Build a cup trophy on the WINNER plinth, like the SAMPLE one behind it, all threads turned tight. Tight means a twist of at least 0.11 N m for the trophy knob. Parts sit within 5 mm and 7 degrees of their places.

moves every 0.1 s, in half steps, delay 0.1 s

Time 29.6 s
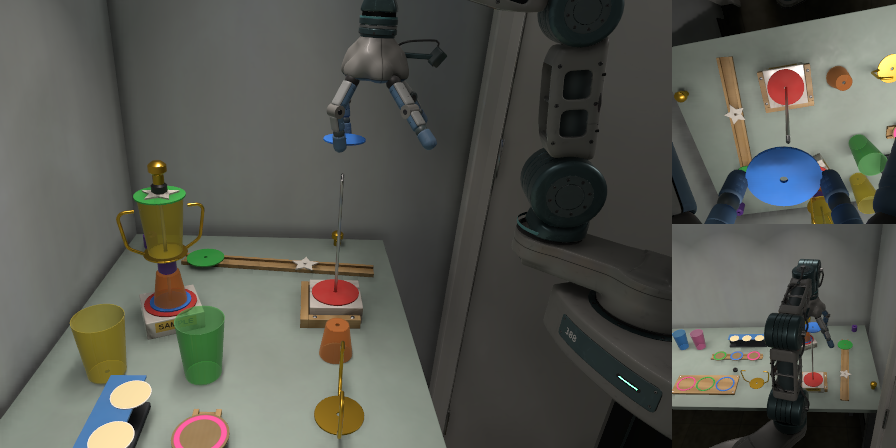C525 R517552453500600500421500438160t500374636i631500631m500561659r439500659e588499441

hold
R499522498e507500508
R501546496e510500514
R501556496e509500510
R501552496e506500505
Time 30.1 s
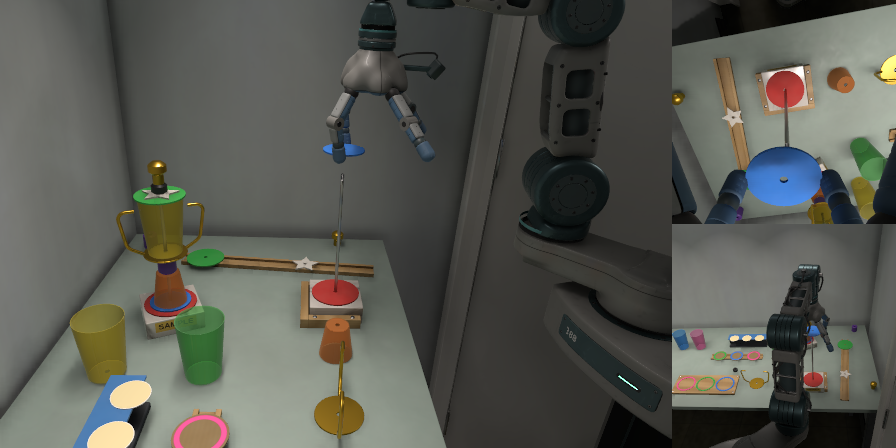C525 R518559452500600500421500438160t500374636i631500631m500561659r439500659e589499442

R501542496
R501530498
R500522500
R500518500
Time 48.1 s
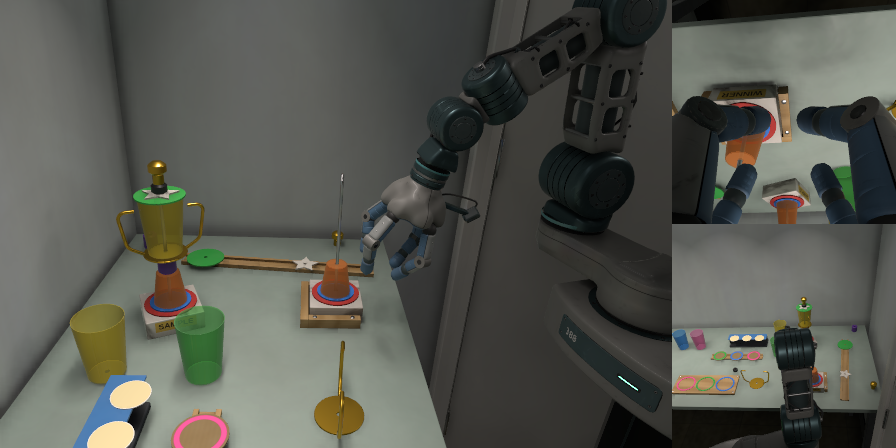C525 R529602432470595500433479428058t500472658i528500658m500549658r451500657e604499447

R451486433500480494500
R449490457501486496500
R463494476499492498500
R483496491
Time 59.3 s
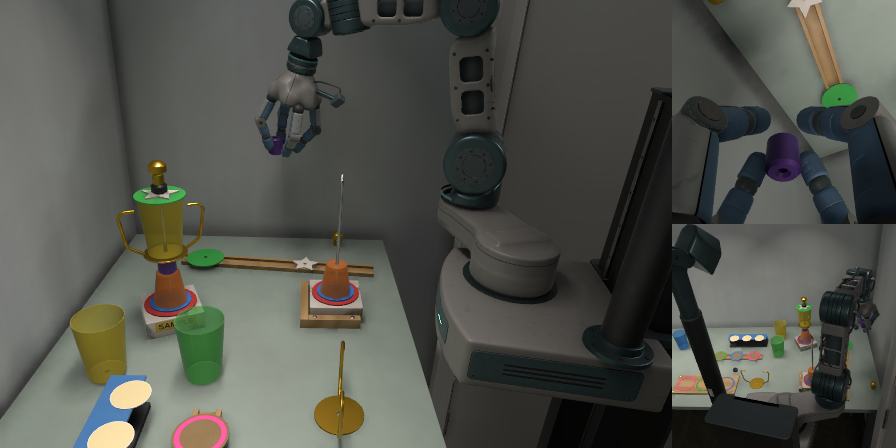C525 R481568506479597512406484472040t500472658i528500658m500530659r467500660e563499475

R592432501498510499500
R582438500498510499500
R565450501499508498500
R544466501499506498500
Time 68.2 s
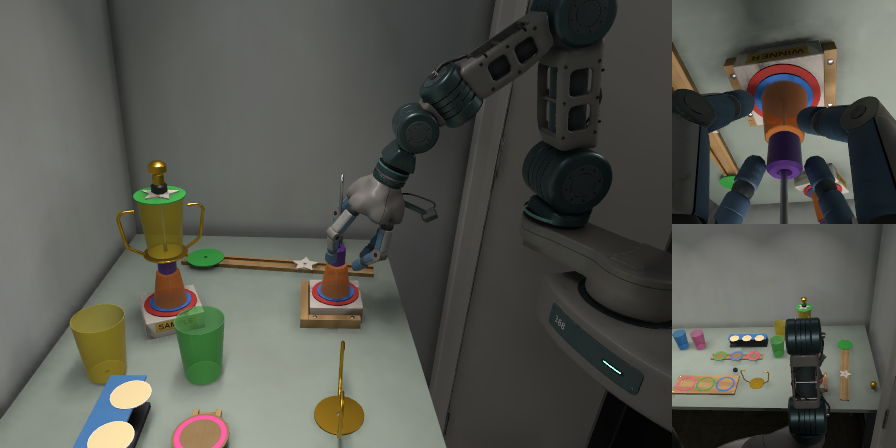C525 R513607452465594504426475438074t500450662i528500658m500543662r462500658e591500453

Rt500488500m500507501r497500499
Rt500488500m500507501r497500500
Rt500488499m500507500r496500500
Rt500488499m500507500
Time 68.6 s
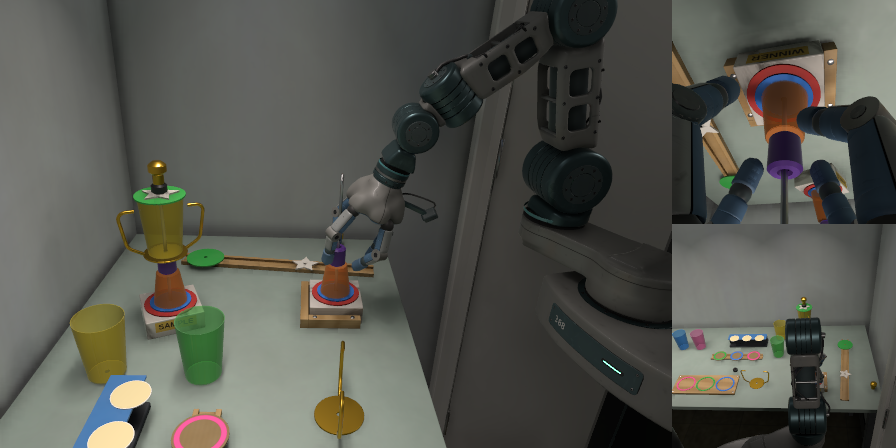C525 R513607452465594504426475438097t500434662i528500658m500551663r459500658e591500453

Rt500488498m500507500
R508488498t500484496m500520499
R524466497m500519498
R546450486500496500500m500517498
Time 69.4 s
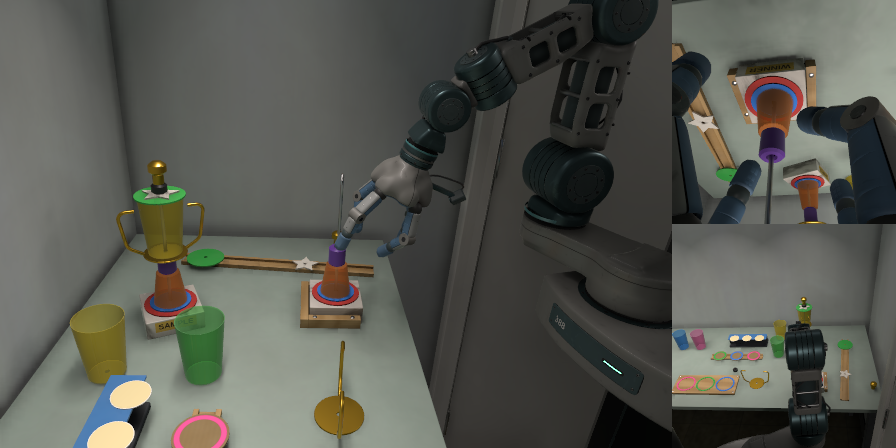C525 R524597446466594502430476433149t500413658i528500658m500580659r457500658e607498455

R503514401501462483500
R498514404502462485500
R491514407502464485500
R480514408504464486500
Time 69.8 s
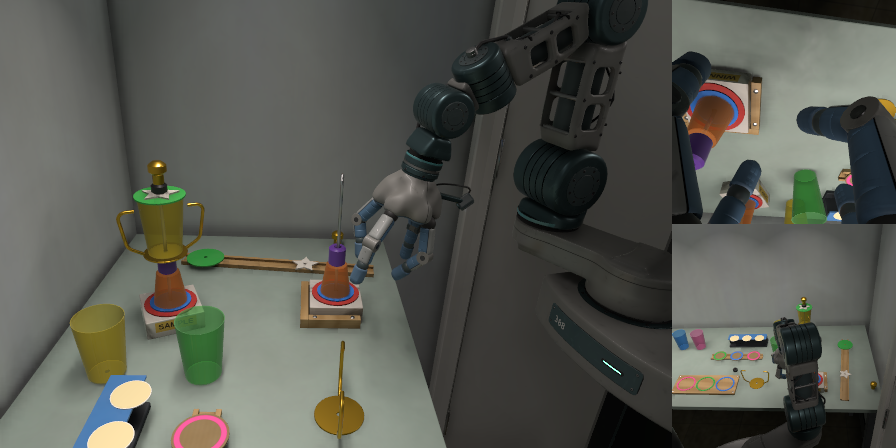C525 R526599423478597495450485415153t500413658i528500658m500585658r457500658e596499448

R474514408504464486500e423512454
R469514411504464486500
R464514415505464488500
R457514413507464488500
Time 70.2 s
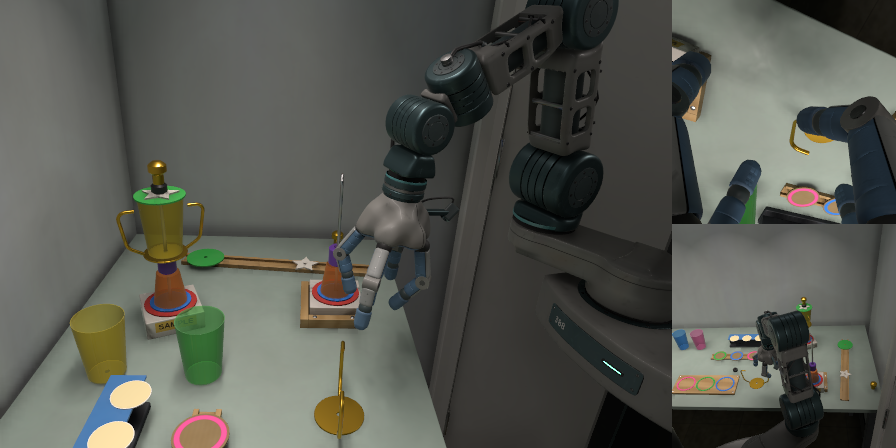C525 R522602407489599495469491405153t500413658i528500658m500585658r457500658e584501441

R454516411507464489500
R458514423508468491500
R465510440506474494500
R476506461503482495500
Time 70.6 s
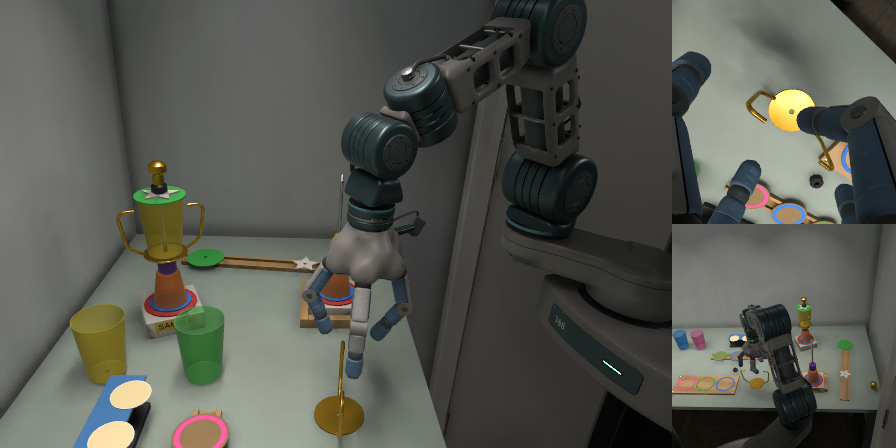C525 R513605389498600498494498400153t500413658i528500658m500585658r457500658e568506426

R488502483
hold
hold
hold
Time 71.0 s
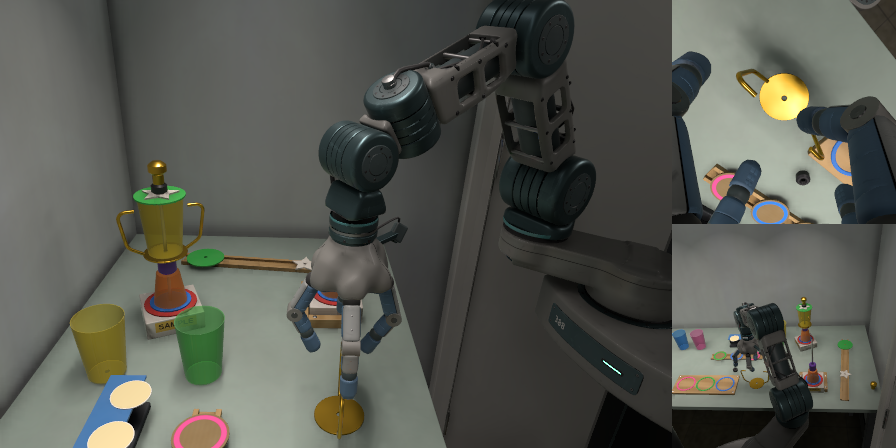C525 R510606384501600500502500400153t500413658i528500658m500585658r457500658e563508421

R498522499502506501500
R495546497502510501500
R497558497501508502500
R498554501
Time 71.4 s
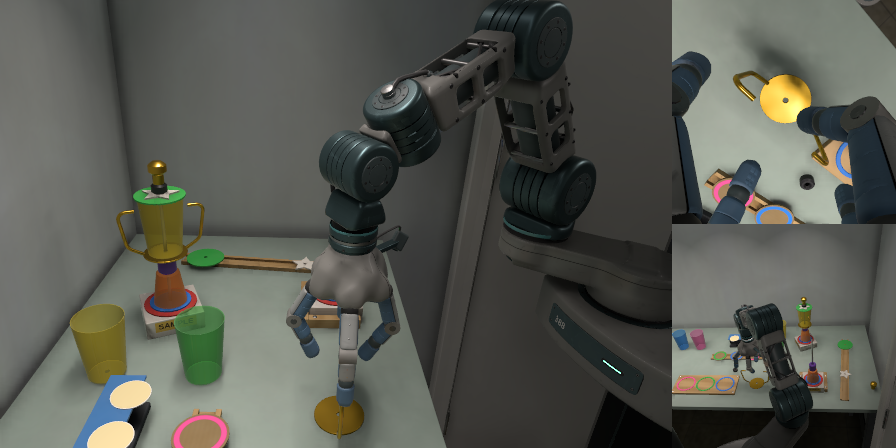C525 R509612384500600501498501400153t500413658i528500658m500585658r457500658e560510418

R501542502
R500530500500500500500
R502516499
hold
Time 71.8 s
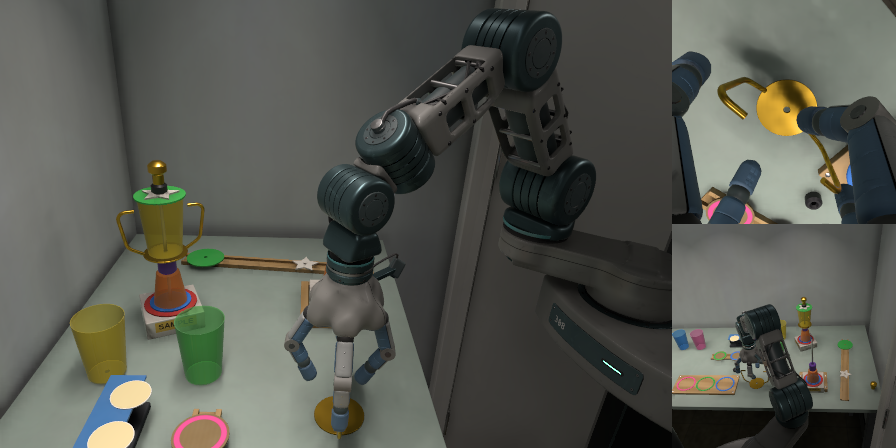C525 R509619384500600500497500400153t500413658i528500658m500585658r457500658e558512417

R500500500
hold
hold
Rt500502500m500493502
hold
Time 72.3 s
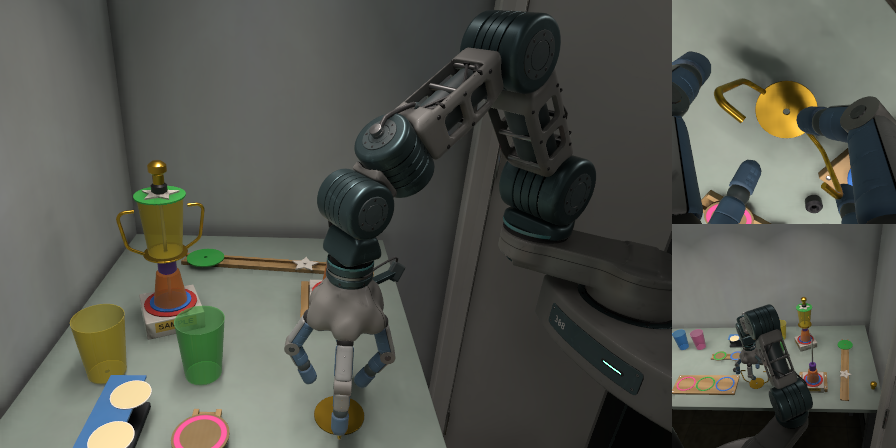C525 R509620384499600500497500400153t500413658i528500658m500585658r457500658e558512417

Rt500502500
Rt500503500m500497501
Rm500498500
Rt500503500
Rt500503500
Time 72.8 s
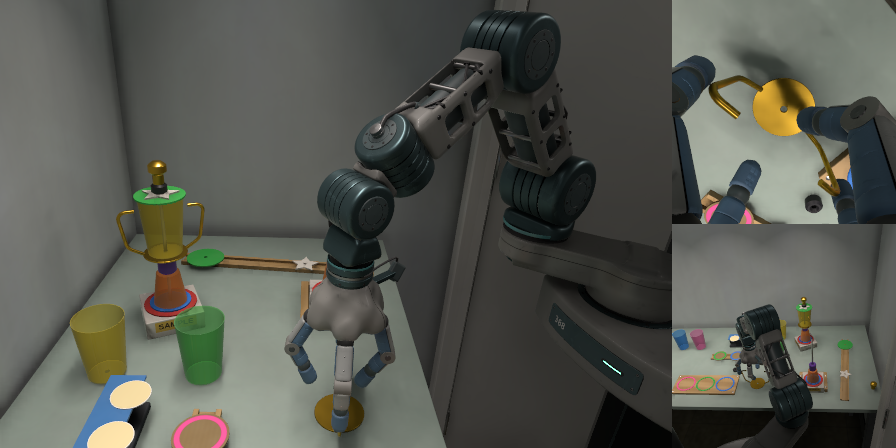C525 R509620384499600500497500400140t500419658i528500658m500578659r457500658e558512417

Rt500503500m500498500
Rt500503500
Rt500503500
Rt500504500
Rt500504500
Rt500505500
R500490500t500507501
R500472500
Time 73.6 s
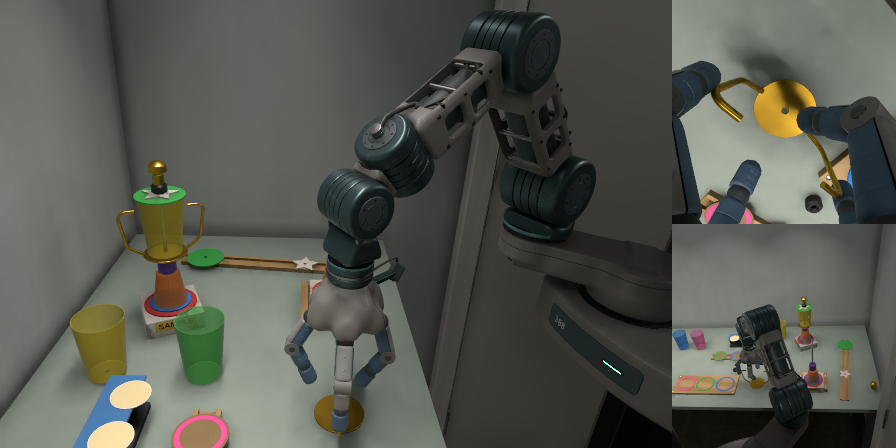C525 R509620384500600500497500400138t500423657i528500658m500580659r457500658e558512417

R499452504
R496440514
R490428530
R483418547500498500500
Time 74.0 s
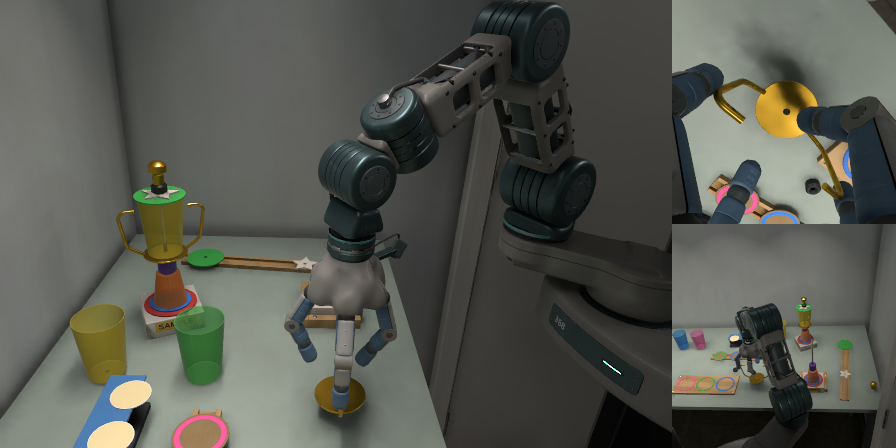C525 R509610386499600500497500400138t500424658i528500658m500581658r457500658e561509419

R478412559
R478412565501498498500
R479412563501498498500
R479412561500496500500
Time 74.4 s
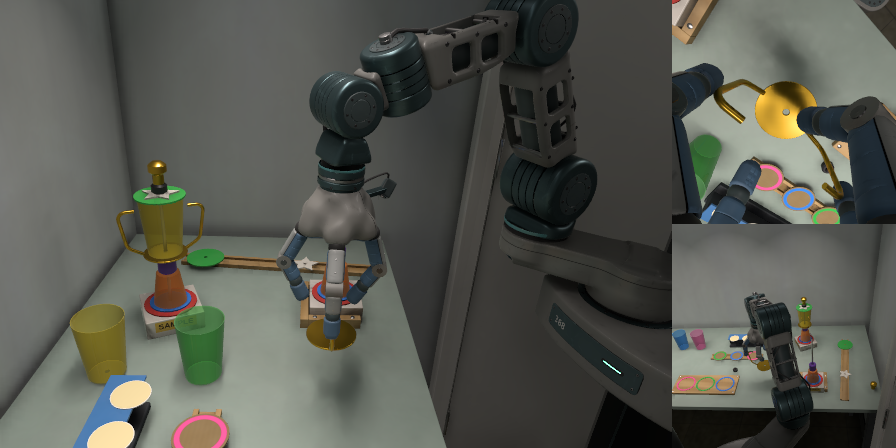C525 R504591398500600500498500400138t500424658i528500658m500581658r457500658e566505428

R479412563
R482412566500498500500
R485414567501498498500
R490416570502498499500
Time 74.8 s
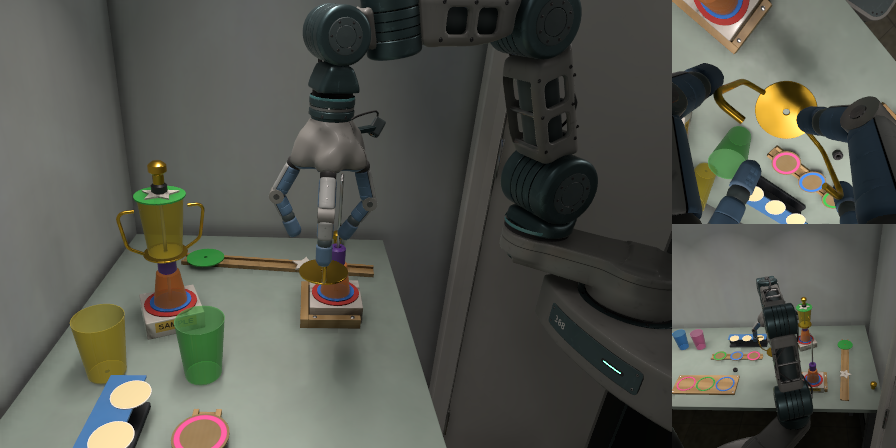C525 R500570413499600500501500400138t500424658i528500658m500581658r457500658e569503435

R495432558502498499500
R498460536
R499482517
R499492511
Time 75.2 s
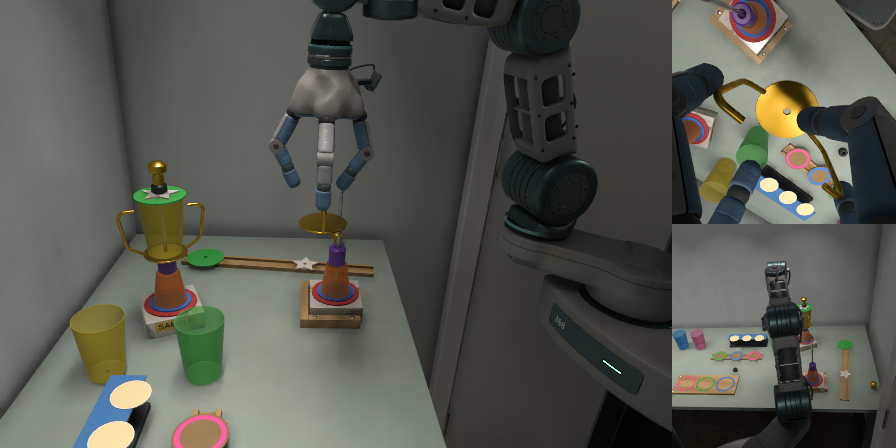C525 R499560422500600500502500400138t500424658i528500658m500581658r457500658e570502436

R500492513500500500500e503494482
R502492514e505492475
R498492513500498500500e502490460
R498490513e500490444
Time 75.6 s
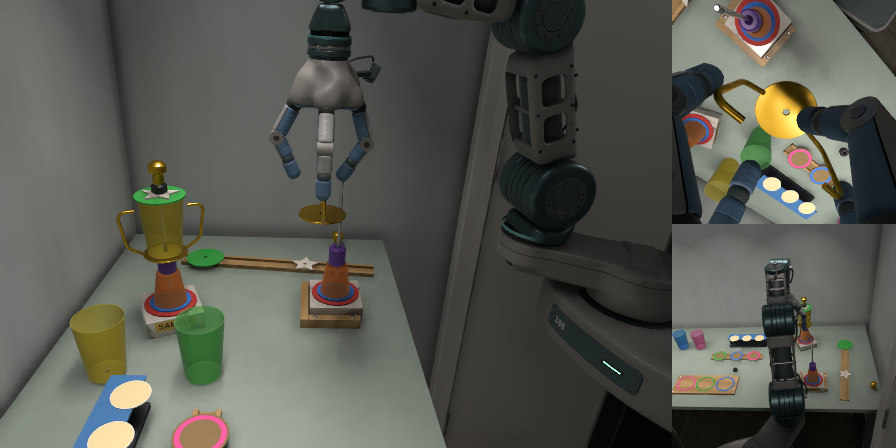C525 R499557425500600500502500400138t500424658i528500658m500581658r457500658e570501431

R503492511e506492431
R507494508e510496449
R507494510e508498477
R506490519e504500499
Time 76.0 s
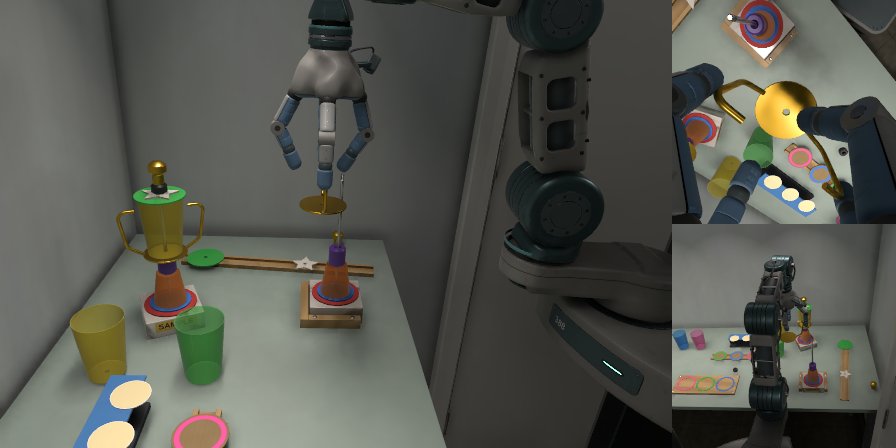C525 R500555427500600500503500400138t500424658i528500658m500581658r457500658e571500422

R511470543502500499500e504498513
R522450565502498499500e506500527
R526450572e509498529
R526464557
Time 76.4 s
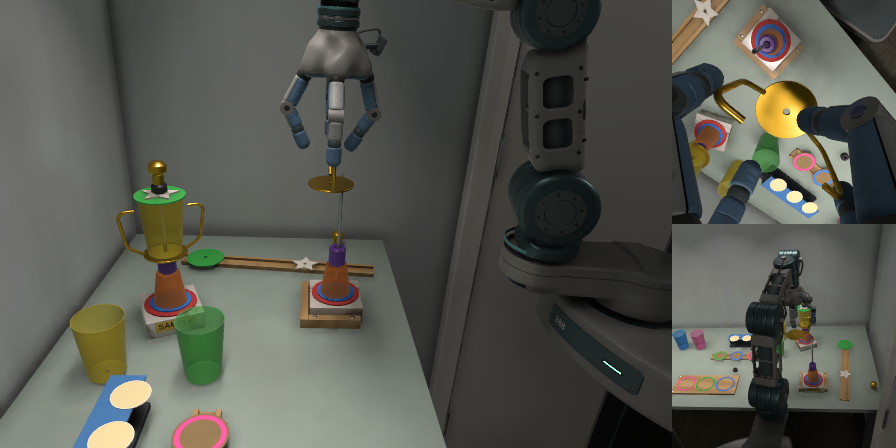C525 R503547439499600501504501400138t500424658i528500658m500581658r457500658e572500426

R515482529500498500500
R505494511
hold
R500500500
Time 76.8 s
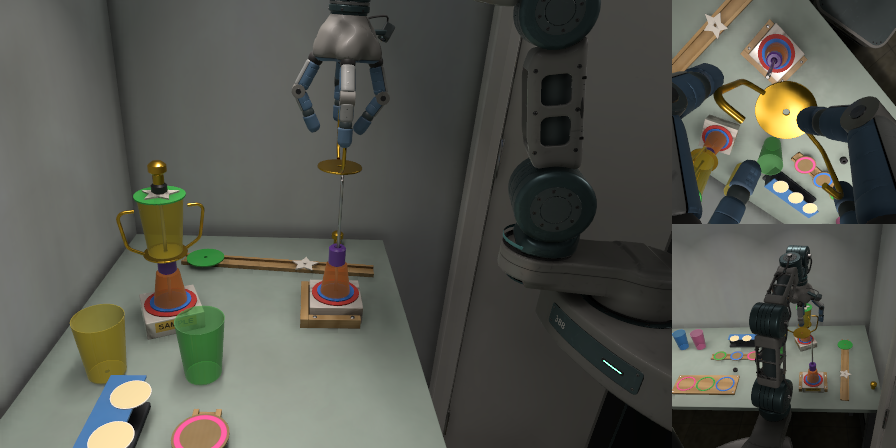C525 R505544443499600501505501400138t500424658i528500658m500581658r457500658e573500427

hold
hold
R503500522499500498500
R506502542
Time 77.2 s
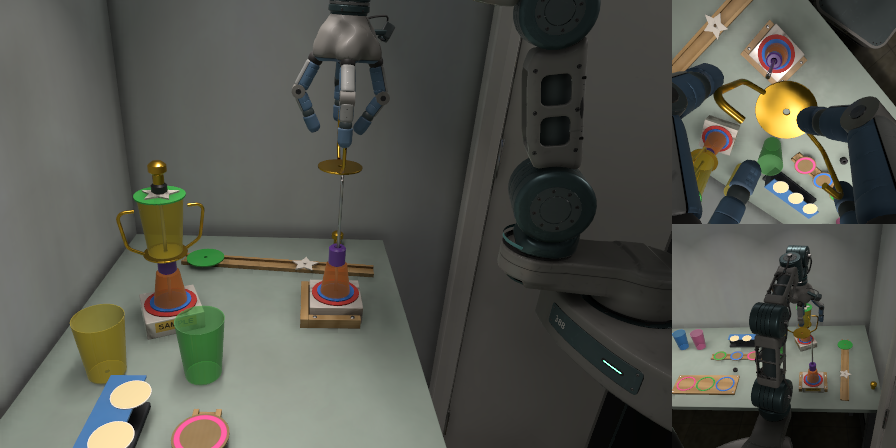C525 R505544443499600501505501400138t500424658i528500658m500581658r457500658e573500427

R507506552498502499500
R508510546
R504514526500502500500
R501518510
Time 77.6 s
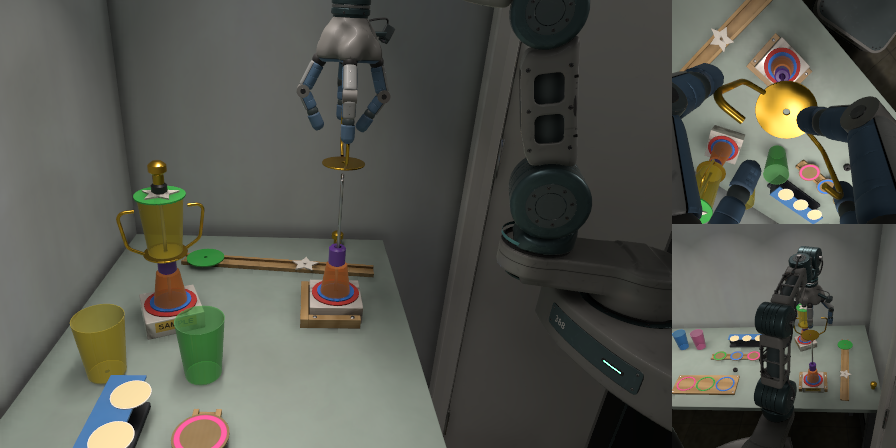C525 R507546453500600499504499400138t500424658i528500658m500581658r457500658e573500432

R500518500
R500518500
R500518500
R500516500
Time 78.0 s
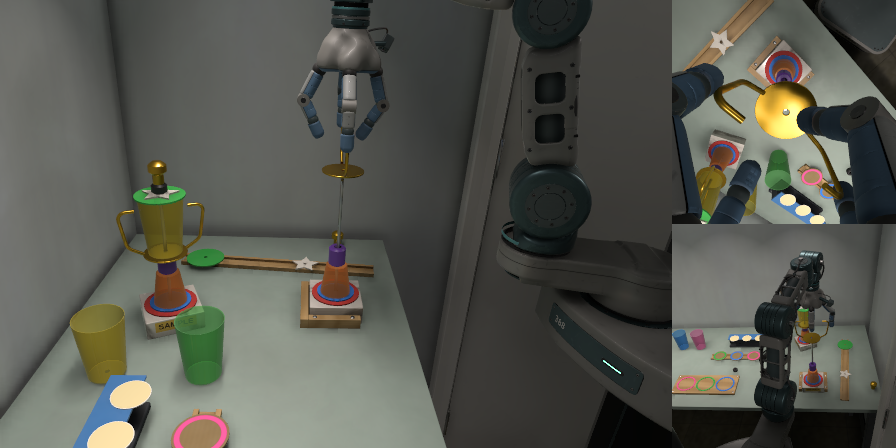C525 R507550453500600500503500400138t500424658i528500658m500581658r457500658e574500431

hold
R500502500
hold
hold
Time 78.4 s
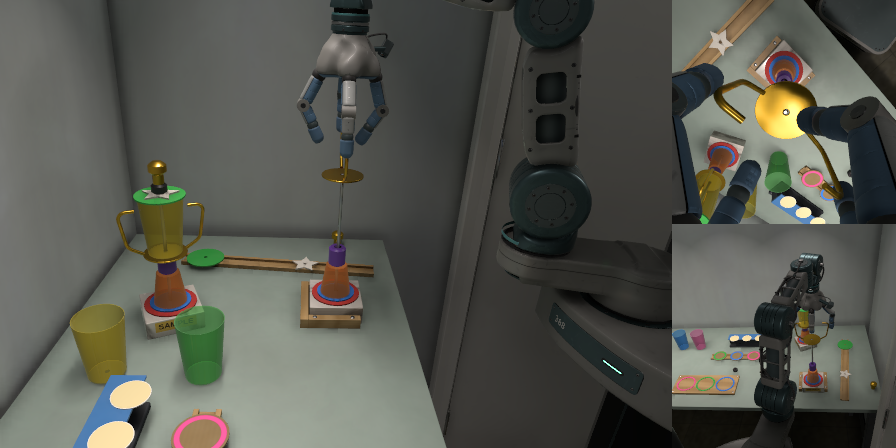C525 R507551453500600500503500400138t500424658i528500658m500581658r457500658e574500431

R500506500
R500512500
R500514500
R500512500
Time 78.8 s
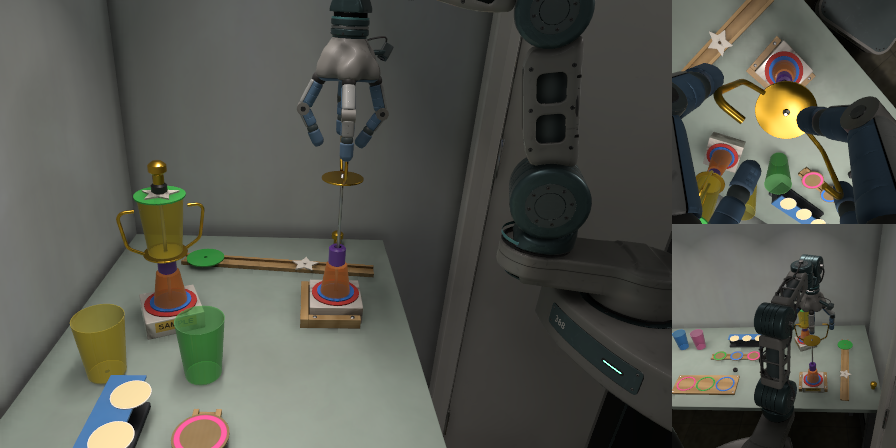C525 R507553453501600500503500400138t500424658i528500658m500581658r457500658e574499431

hold
hold
hold
R500524500
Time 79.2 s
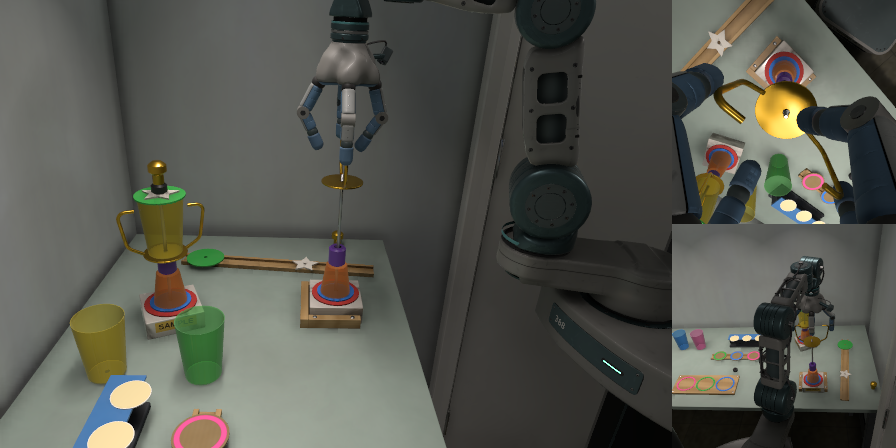C525 R507554453500600500503500400138t500424658i528500658m500581658r457500658e575499431

R500548500
R500570500
R500578500
R500582500
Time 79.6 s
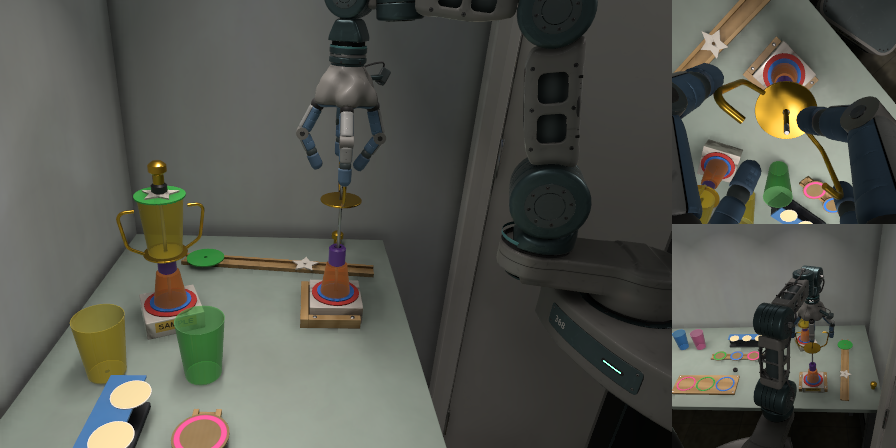C525 R507565453501600500503500400138t500424658i528500658m500581658r457500658e575499431

R500580500
R500568500
R502552499
R502536499
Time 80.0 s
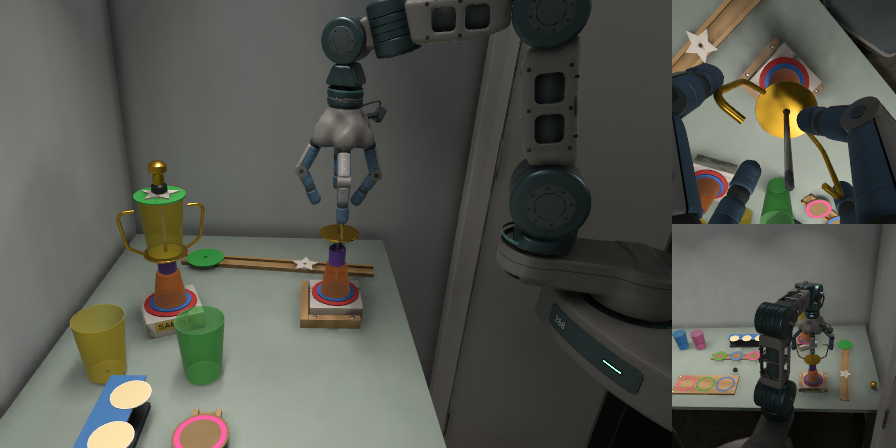C525 R507581453501600499503499400138t500424658i528500658m500581658r457500658e574500431

R500526500
R500514500
R500506500
hold
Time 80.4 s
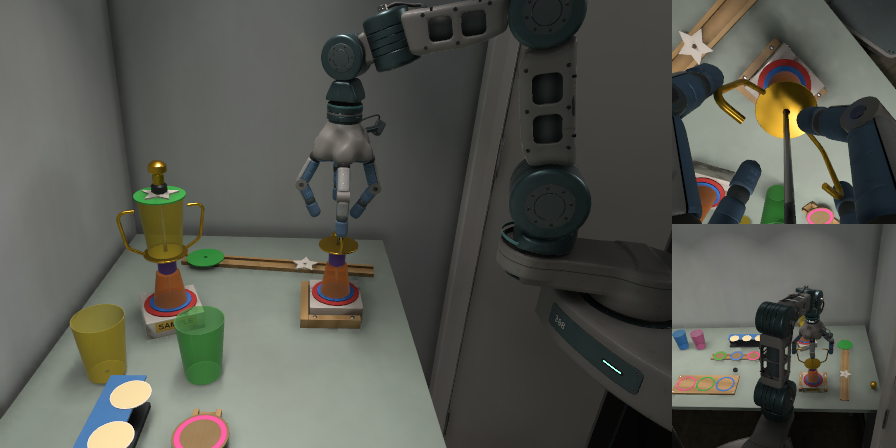C525 R507586453500600499503499400138t500424658i528500658m500581658r457500658e572500432

hold
Rt500501502m500499501
Rt500503502m500498501
Rt500503502
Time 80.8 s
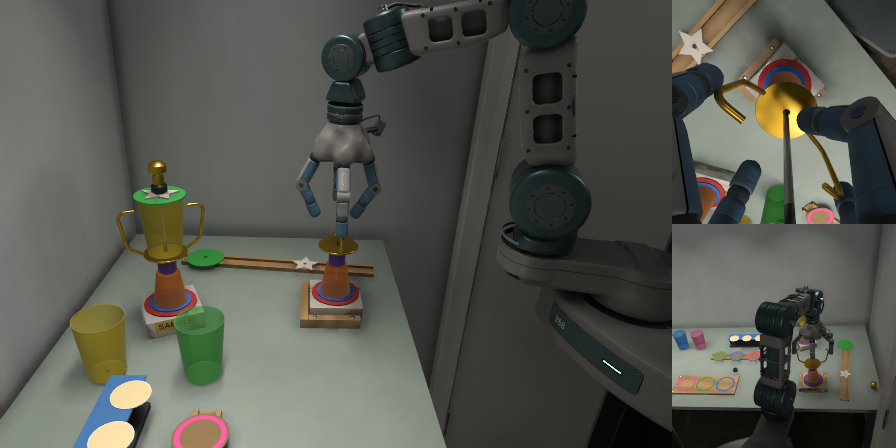C525 R507586453500600500503500400139t500424659i528500658m500582659r457500658e572500432

Rt500501502m500498502
Rt500500501m500498501
Rt500496500m500499501
hold
Rt500492498m500503499
Rt500492498m500504499
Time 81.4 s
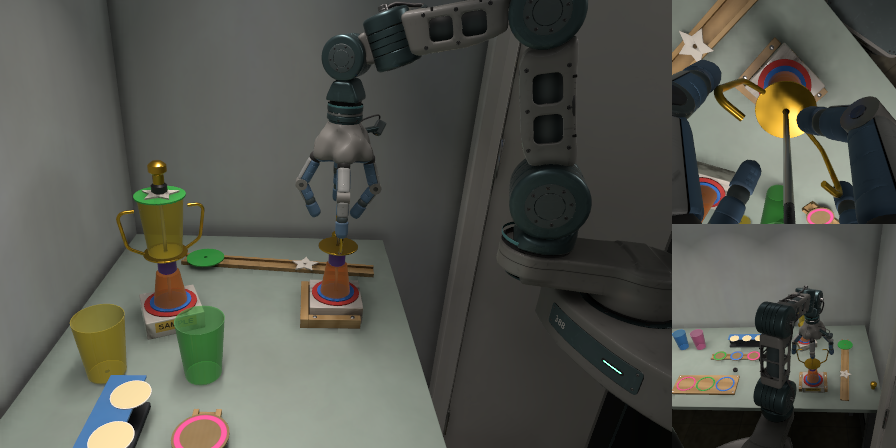C525 R507586453500600500503500400143t500420660i528500658m500582659r457500658e572500431

hold
Rt500496499m500503499
hold
Rt500498500
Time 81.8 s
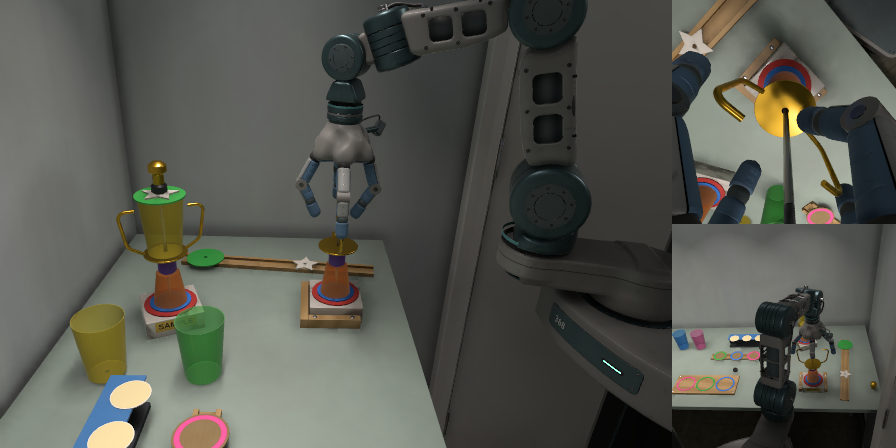C525 R507586453500600500503500400155t500412658i528500658m500586658r457500658e572500431

R500484500
R500460500
R500430500
R500406500
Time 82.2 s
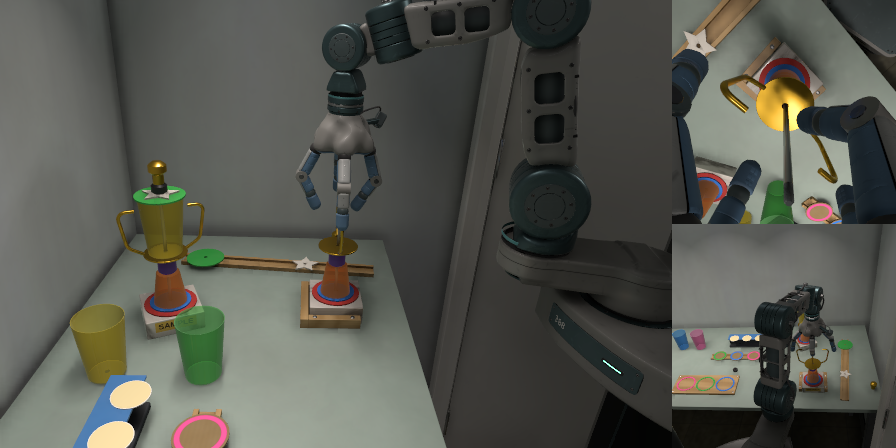C525 R507580453500600500503500400157t500410658i528500658m500587658r457500658e573500431

R500404500
R500420500
R498450501
R498478501
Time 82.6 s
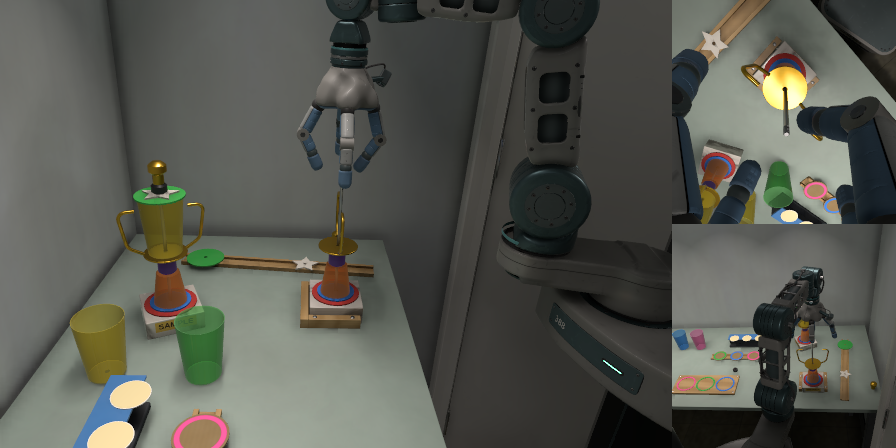C525 R507561453500600500503500400157t500410658i528500658m500587658r457500658e576499431

hold
hold
hold
hold
R482490489500508500500t500511500i528500500m500489500r488500500
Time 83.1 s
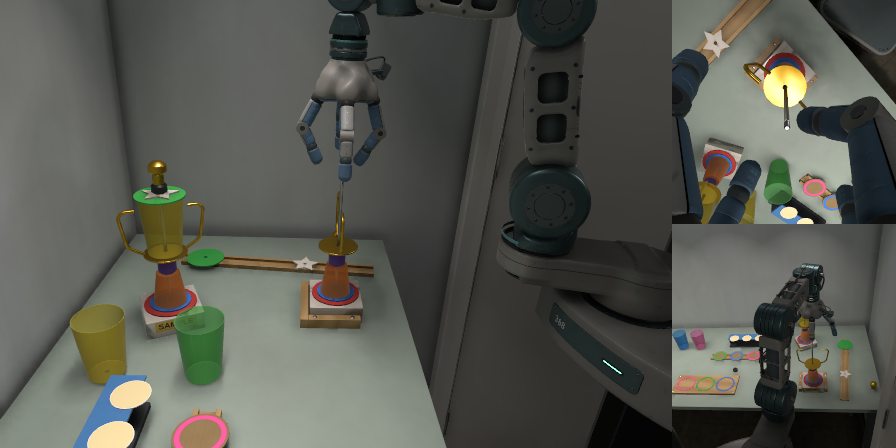C525 R507561453500600500503500400157t500410658i528500658m500587658r457500658e575499431

R462478478500516500500
R443466469500524500500t500510499m500490499
R433460466500530500500t500510499m500490499
R440464468500526500500t500511499i503500499m500490499
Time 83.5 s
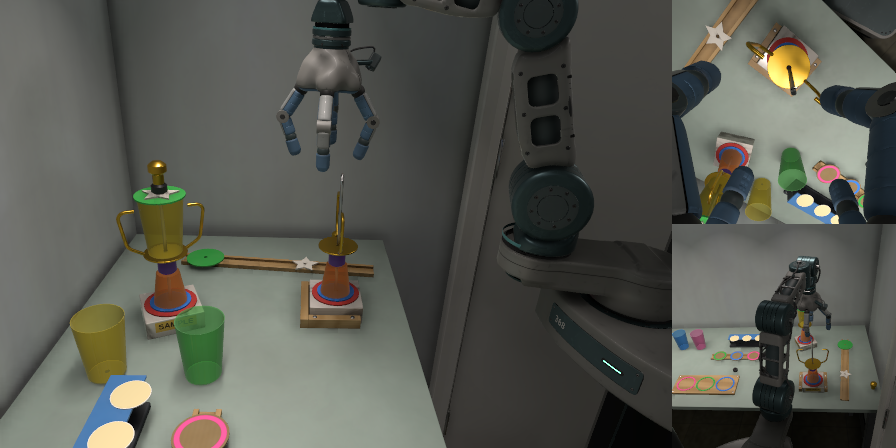C525 R498555448500600500490500400133t500423657i554500658m500575658r446500658e569501430

R455474474500520500500t500512500m500488500
R475486487t500513500m500488500
R493496496501504502500t500502501i499500500m500499501r500500499
R500500500t500509500i486500498m500487499r513500498
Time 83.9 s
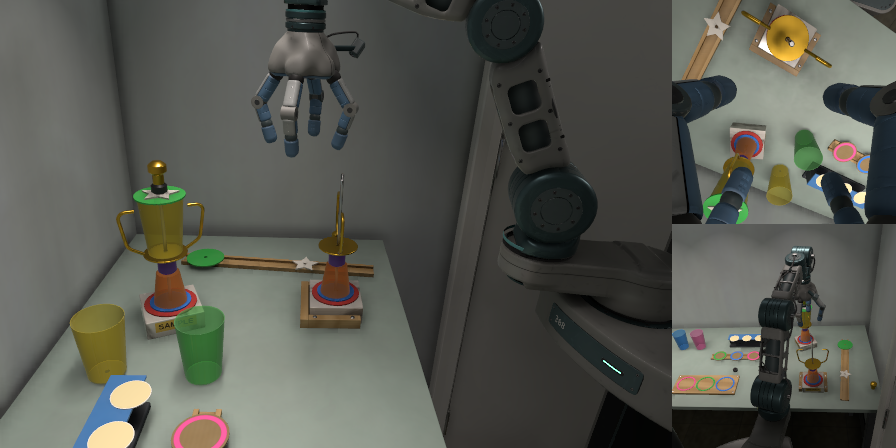C525 R490551444501600500478500402105t500438657i556500657m500562658r445500658e558505430

Rt500505500i501500500m500495500r499500500
Ri503500501
Rt500502500i507500501m500499500 B504500500
Ri503500500r497500500 B514500500
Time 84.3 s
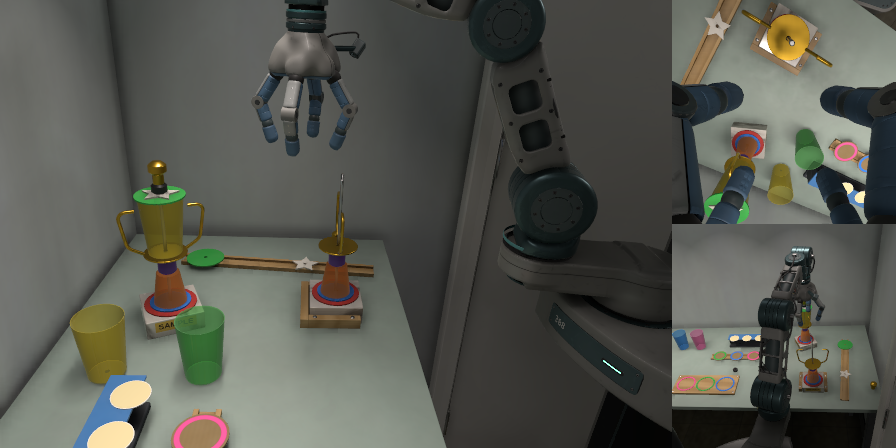C525 R490551444500600500478500403094t500443657i555500658m500556657r445500658e558504430

B529500502
B543501507
B552501511
B556502510
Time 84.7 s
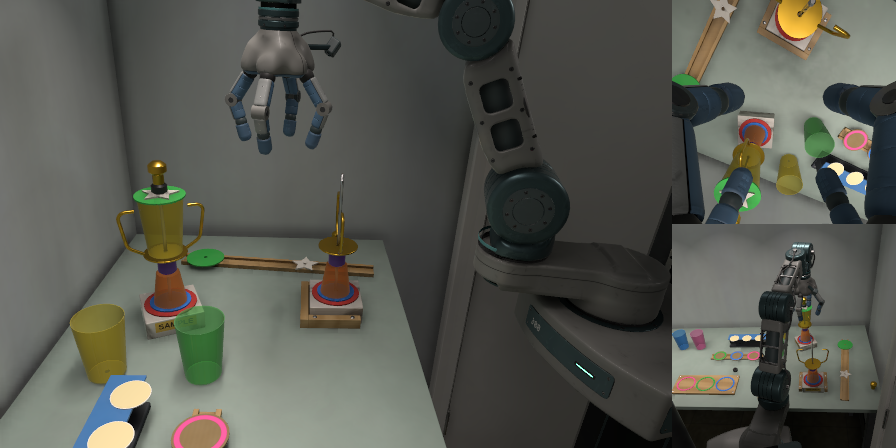C525 R474551441500600500477500403093t500444657i556500657m500556657r444500657e542504425

B555502508
B550502506
B540502503
B526502503
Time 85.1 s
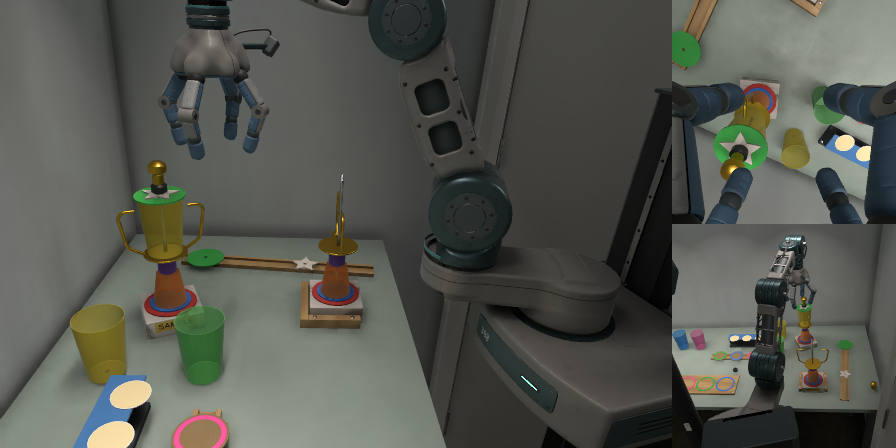C525 R454551433500600500478500402093t500444657i556500657m500556657r444500657e525504420

B511502501
hold
hold
hold
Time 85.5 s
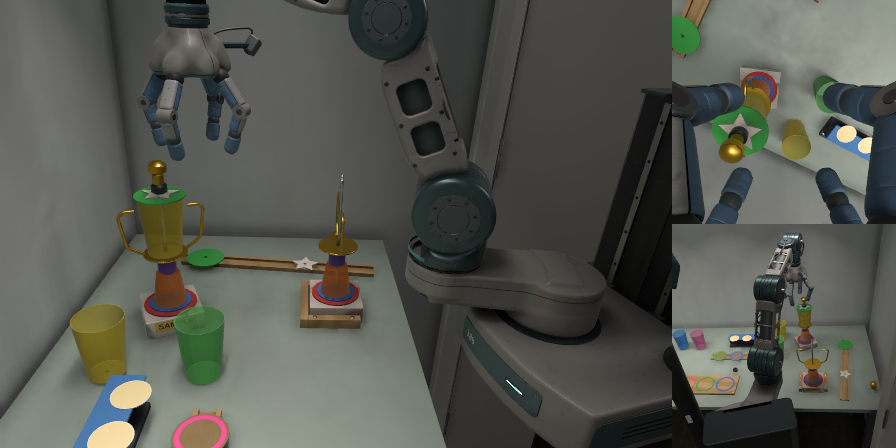C525 R451551431500600500479500402093t500444657i556500657m500556657r444500657e518505417

hold
hold
hold
hold
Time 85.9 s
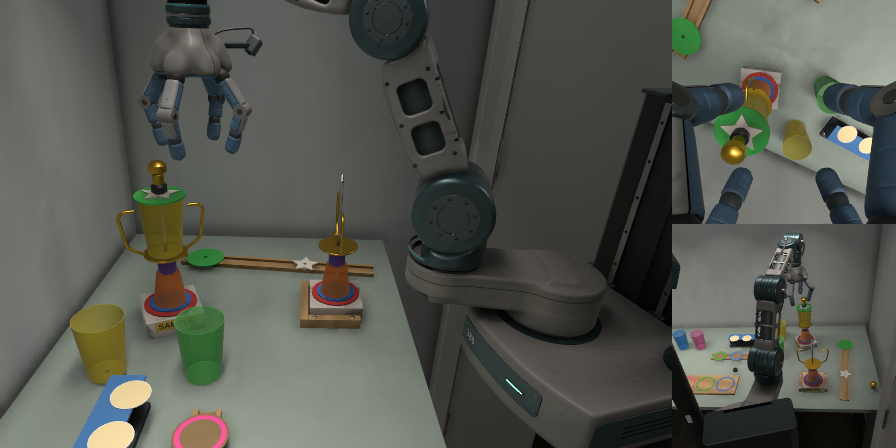C525 R450551432500600500478500402093t500444657i556500657m500556657r444500657e519504417

hold
R499512475500504500500 B500500500
R498528451500510500500
R492546425500516500500
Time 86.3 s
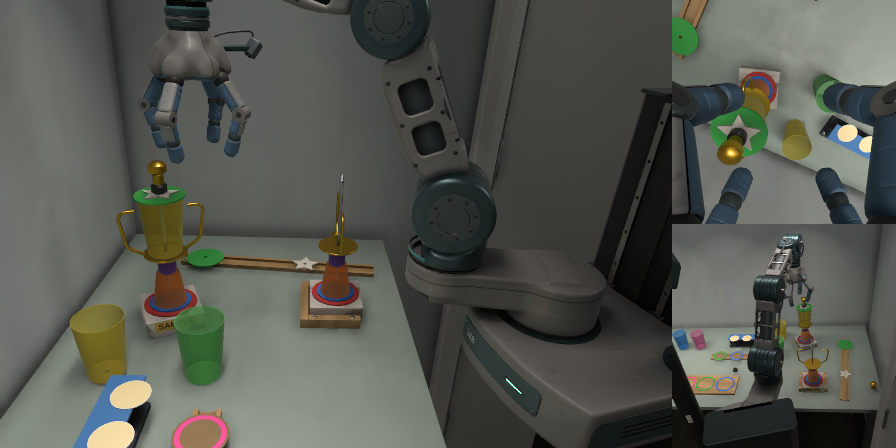C525 R450553429500600500476500403093t500444657i556500657m500556657r444500657e519504416

R483560417500522500500
R472572423500524500500
R463580432500524500500
R452584446500524500500
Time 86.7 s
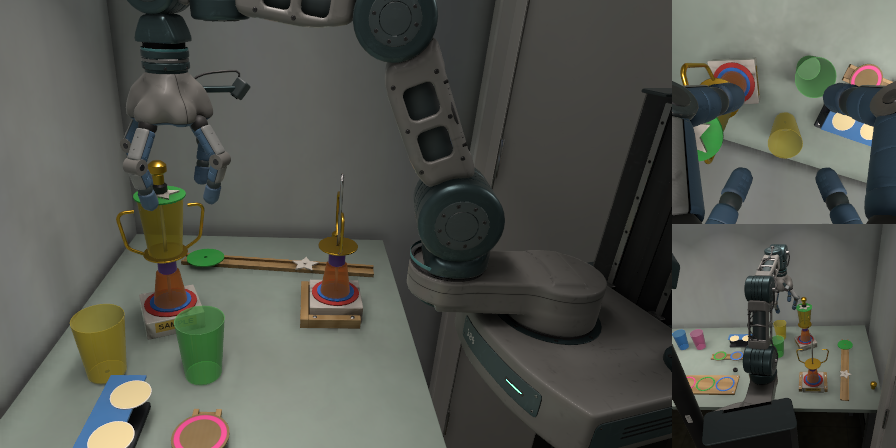C525 R446566413500600500462500408093t500444657i556500657m500556657r444500657e519504408

R444588459501524502500
R437588471501524502500
R435588480498524501500
R431588492499522502500
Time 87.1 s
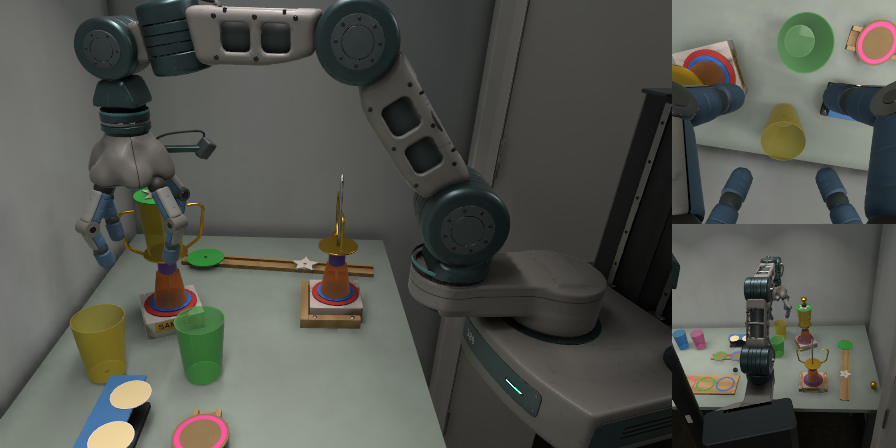C525 R433586404501600500444501417093t500444657i556500657m500556657r444500657e504513403

R431586500501520502500
R440570501501516502500
R453552504499512502500
R475528506499506502500
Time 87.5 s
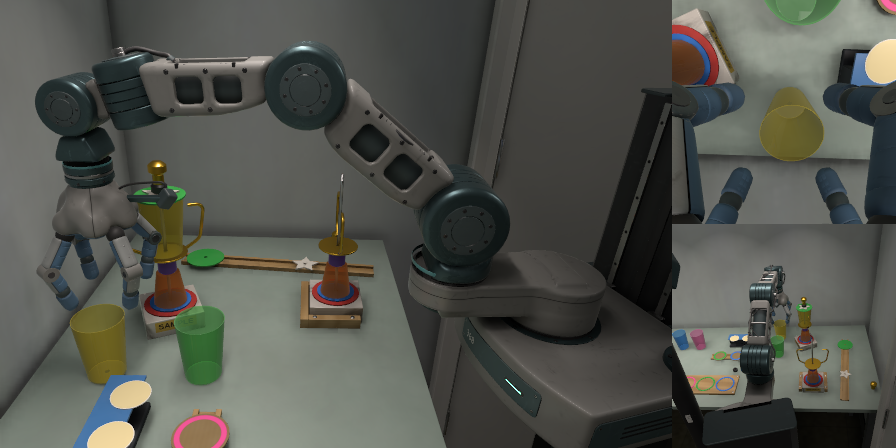C525 R422600403501600500435501424093t500444657i556500657m500556657r444500657e494524403

hold
hold
hold
hold
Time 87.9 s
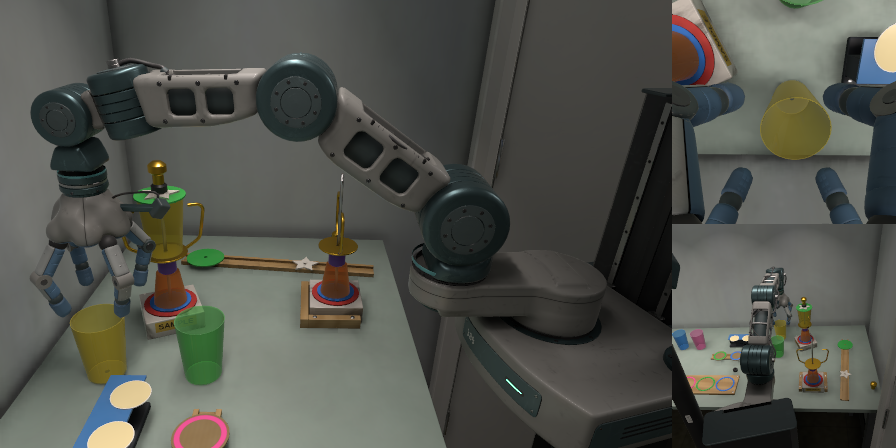C525 R419603404500600500434500425093t500444657i556500657m500556657r444500657e491528404

R493514492
R488530483500502500500
R490544482
R495548489
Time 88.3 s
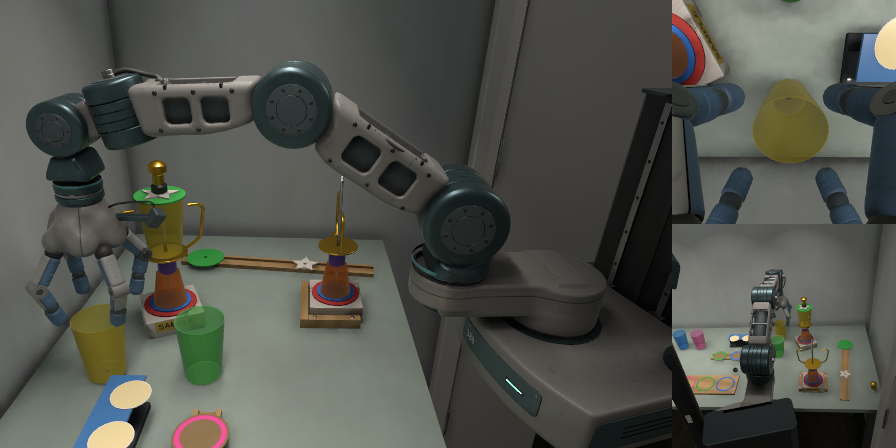C525 R418608401500600500433500426093t500444657i556500657m500556657r444500657e489531402

R499544496
R498538499
R498530501
R500524500
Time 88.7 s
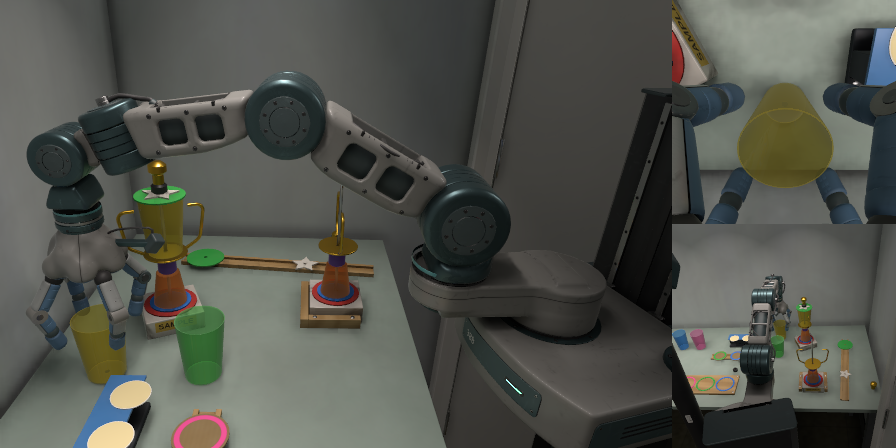C525 R417616401500600500433500426093t500444657i556500657m500556657r444500657e487534402

R502514501
hold
R500498500
hold
